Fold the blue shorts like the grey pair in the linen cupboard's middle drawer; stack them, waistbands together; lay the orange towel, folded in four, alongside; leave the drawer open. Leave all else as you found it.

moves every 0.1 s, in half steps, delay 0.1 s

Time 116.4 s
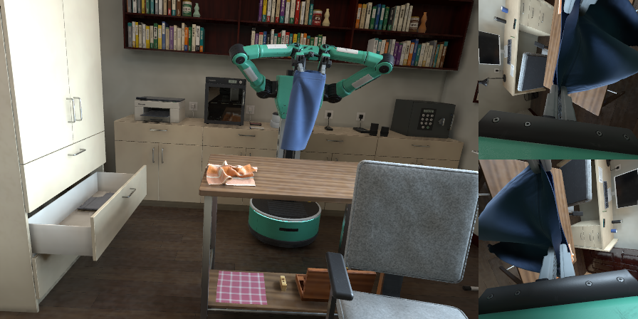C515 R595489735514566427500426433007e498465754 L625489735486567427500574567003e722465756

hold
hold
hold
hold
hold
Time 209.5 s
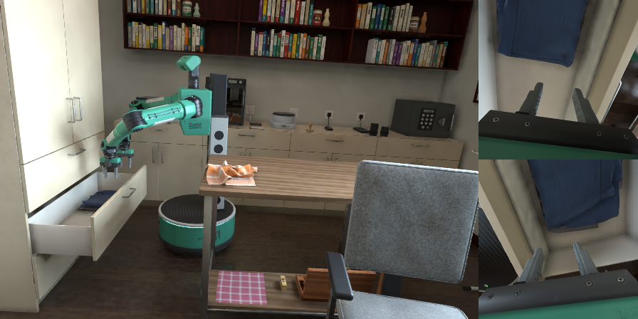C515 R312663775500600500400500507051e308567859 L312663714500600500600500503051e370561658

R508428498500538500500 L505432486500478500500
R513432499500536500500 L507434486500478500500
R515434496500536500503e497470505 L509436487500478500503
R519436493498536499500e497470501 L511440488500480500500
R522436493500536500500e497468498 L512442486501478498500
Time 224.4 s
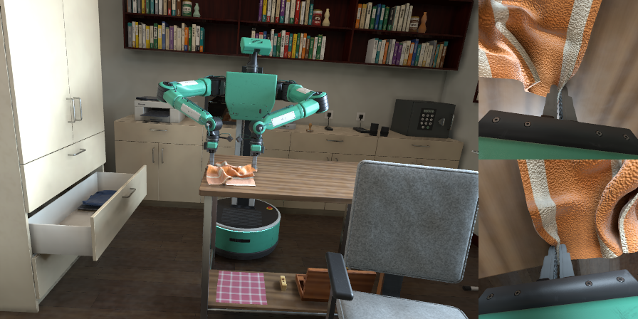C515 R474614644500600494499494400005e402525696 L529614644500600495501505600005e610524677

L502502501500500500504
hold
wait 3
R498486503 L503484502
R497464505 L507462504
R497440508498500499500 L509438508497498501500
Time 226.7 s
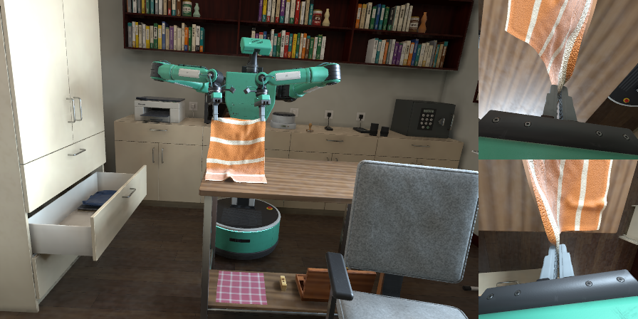C515 R476552649509597477530475408005e390497708 L536552667509597476470525592005e623487687

R510428509491484496500 L502428540492484494500
R512428508492484494500e494478513 L500428539492482494500e482446517
R513426506492482494500e497476512 L499428540492482494500e478442519
R513428509491482496500e499478509 L498428542492482494500
R515428510489482495500e499482509 L500428543492484494500
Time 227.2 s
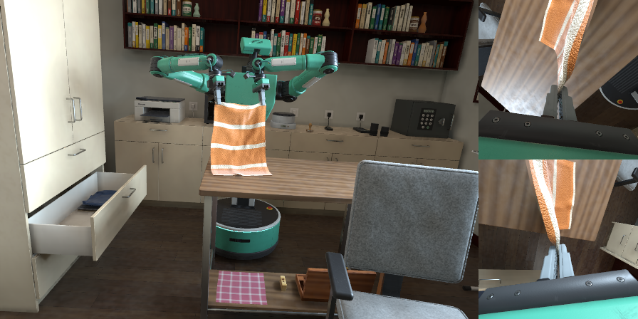C515 R479532650518594471542466416005e388491711 L536532678518594470457534584005e619472691

R516428508492482494500e501484506 L500428543492484494500
R516426508492484494500e502484504 L497428544491482496500
R516428508491484496500e502482504 L495430543491482496500e473432540
R516428508491482496500e505482503 L494430544492482494500e471422553
R517430511492482494500 L495430547492482494500e471418565
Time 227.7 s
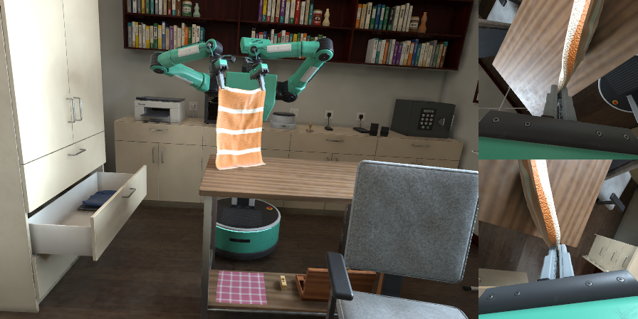C515 R483513652527590467553457427005e388486714 L535513689527590466447543573005e613456700

R517434511492484494500 L494434544491484496500e473426569
R516442508491486496500 L493442539492486497500e476446554
R513454506492490497500 L494454530495488497500e480468533
R511468502495492497500 L498468521497492498500
R506484502 L501484510
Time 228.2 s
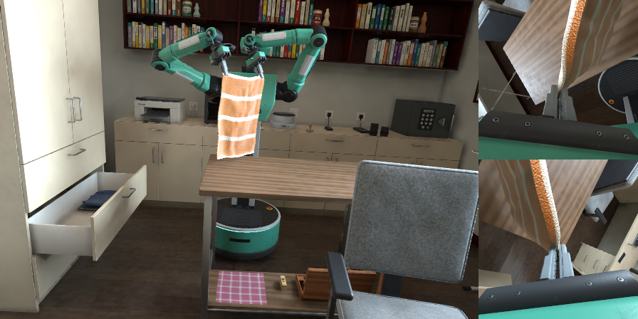C515 R486498654535587464560450437005e390482714 L533498699535587465440550563005e606438715

R503494502
hold
hold
L502498504
hold
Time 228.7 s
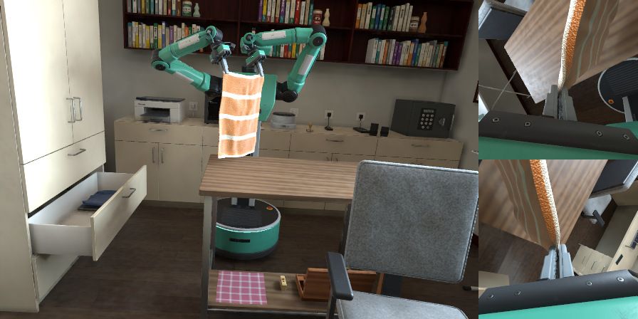C515 R487497654536586464560450438005e390481714 L533497699535587465439550562005e605437716

L502498504
hold
hold
hold
hold
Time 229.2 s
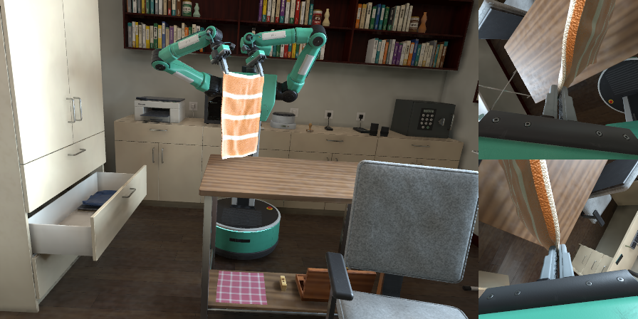C515 R487497654536586464560450438005e390481714 L533497699535587465439550562005e605437716

hold
hold
hold
hold
hold
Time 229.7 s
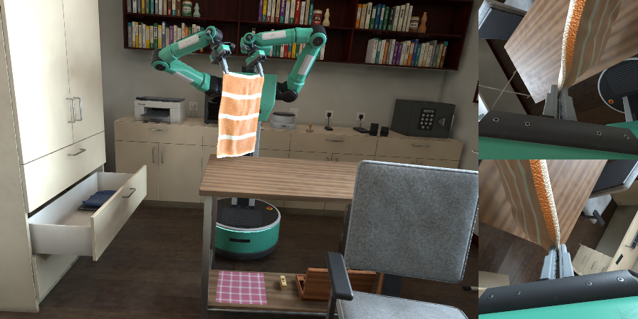C515 R487497654536586464560450438005e390481714 L533497699535587465439550562005e605437716

hold
hold
hold
hold
hold
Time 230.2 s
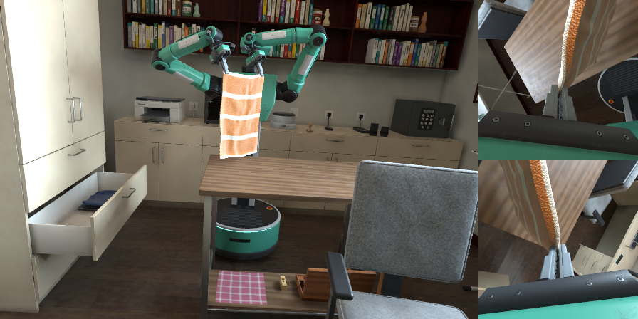C515 R487497654536586464560450438005e390481714 L533497699535587465439550562005e605437716

hold
hold
hold
hold
hold
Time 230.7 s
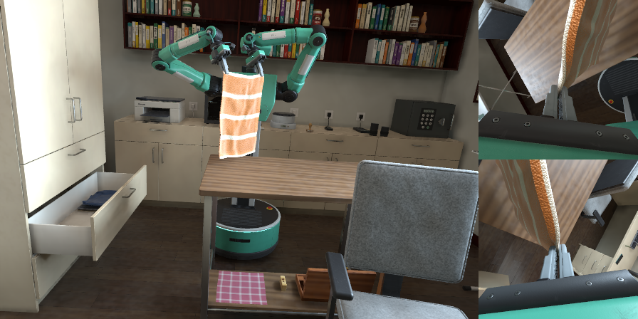C515 R487497654536586464560450438005e390481714 L533497699535587465439550562005e605437716

hold
hold
hold
hold
hold
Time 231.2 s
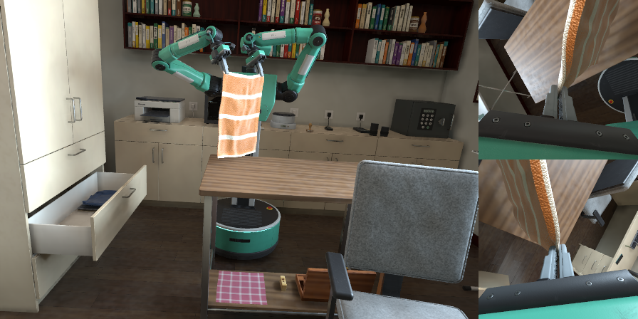C515 R487497654536586464560450438005e390481714 L533497699535587465439550562005e605437716

hold
hold
hold
hold
hold
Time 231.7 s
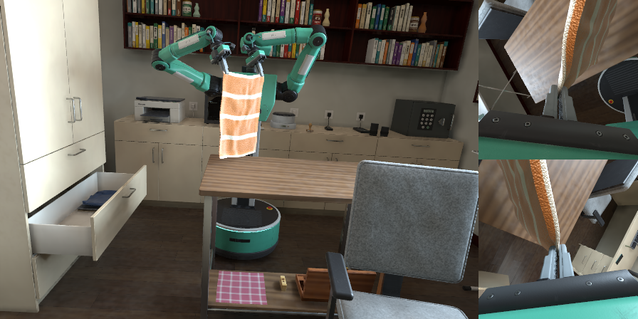C515 R487497654536586464560450438005e390481714 L533497699535587465439550562005e605437716

hold
hold
R504514501 L503516502
R506534499501500503500 L507534500
R508548491 L512548496502498501500
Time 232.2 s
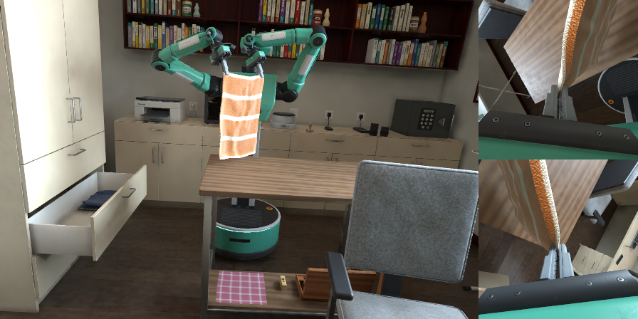C515 R487499654535586464560450438005e390482714 L533499699535587465439550562005e605438716

R514550483502498504500 L519550489502498504500
R528544473 L531544475504500505500
R541536465502500504500e539500464 L541538465504500505500e546532482
R545534463504500505500 L545536463504500505500
R542534463504500505500 L543536464504500505500
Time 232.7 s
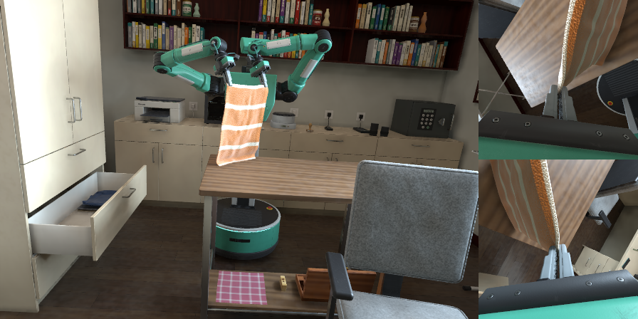C515 R493512646533589467562454437005e394485708 L540512693532589468437546563005e612444710

R538538465504500505500 L538538465504500505500
R535542466504500505500 L535540466504500505500
R534544467504500505500 L536544469505500503500
R534544467506500506500 L536544469504498505500
R533544469506500506500e547508469 L535544470504500505500e538538490
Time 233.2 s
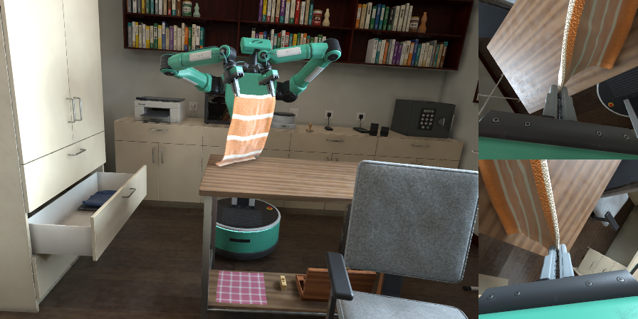C515 R503523636529591472564460435005e406488698 L550523683529592472436540565005e624455706

R533546469504500505500 L535546470506500506500e539538492
R532544471504500505500 L532546471506500506500
R532546471506500506500 L533546469506500506500
R533546469504500505500 L533546469504500505500
R534546467504500505500 L533546469504500505500
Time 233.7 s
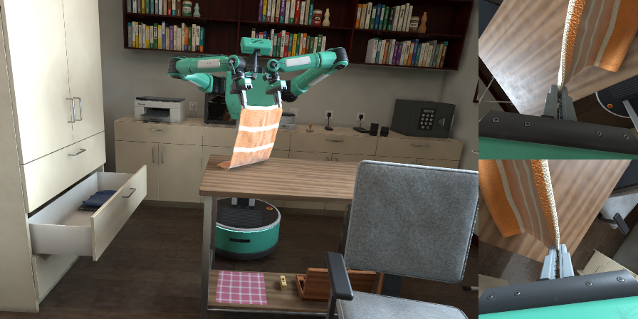C515 R512536628524594477566467433005e418491690 L559537674524594476434533567005e635466704

R533546469506500506500 L533544469506500506500
R532544471504500508500 L533544469506500506500
R533544469504500508500 L534544467506500506500e528538502
R531544468506500506500 L533542469506500506500e527536503
R530544470506500506500 L531544468507500507500e523536501
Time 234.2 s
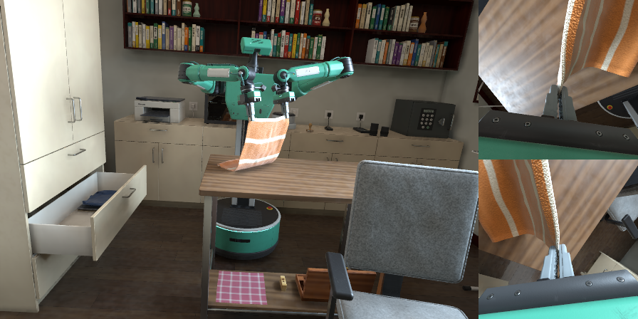C515 R522549618518597482568474432005e433497683 L568549665518596481432526569005e644477704

R530546470506500506500 L530544470507500507500
R530544470506502506500 L531544468506500506500
R530544470506500506500 L533544469506500506500
R533544469506500506500 L533544469506500506500
R532544471506500506500 L530542470506500506500
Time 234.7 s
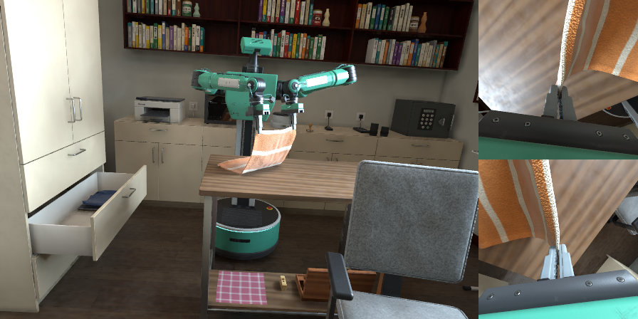C515 R531562609513598488570482430005e451505679 L577562655512598488431518570005e650486705

R529542471506500506500 L528540473506500506500
R522536474504500505500 L524536475504500505500
R517528482504500505500 L520526482503500502500e501516496
R509516490 L512518489503500502500e498508496
R504508498 L503506495
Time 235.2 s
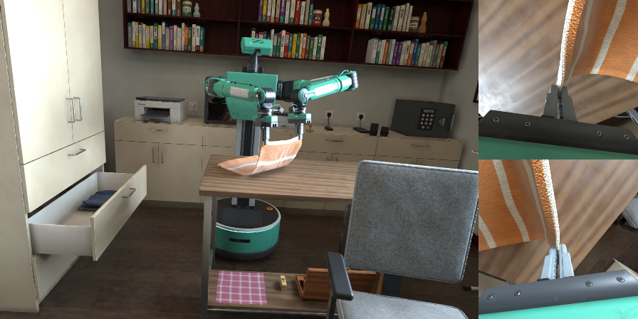C515 R538572602508599493570489430005e473513679 L585572648508599492430511571005e653493705

R499500502499500502500
hold
hold
hold
hold
R494498506 L496498502
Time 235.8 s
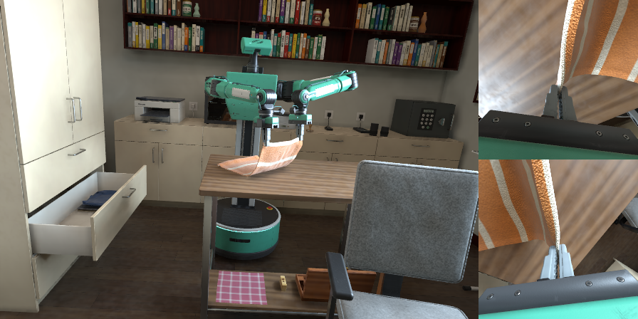C515 R538573601508599492570489430005e477514680 L585573648508599492430511571005e653494705

L494498501
R494498506
R497498505
hold
hold
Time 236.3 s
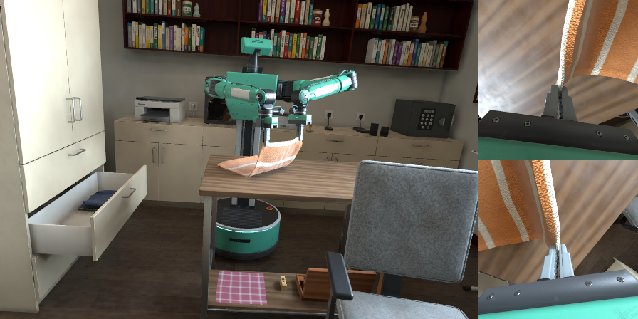C515 R538573601508599492570489430005e475514680 L584573648508599492430511571005e653494705

hold
hold
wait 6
R497484505e502488501 L498482503
R494468506498500496500e489480498 L497468505497500498500e497490501
R493452507494500494500 L494454508494500494500e497486505
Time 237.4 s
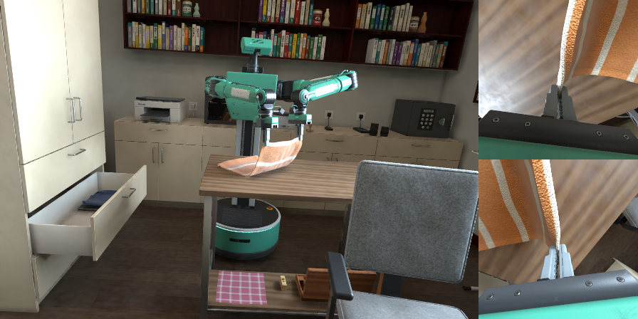C515 R538572602508599492570489430005e475513680 L585572648508599493430511571005e653492705

R492444509494502494500 L494446508494500494500e494482506
R493434507494500494500 L491434506494500494500
R492438509494500494500 L493438510494500494500
R492440509493500493500 L494440508493500493500
R493438507493500493500 L496440507493500493500
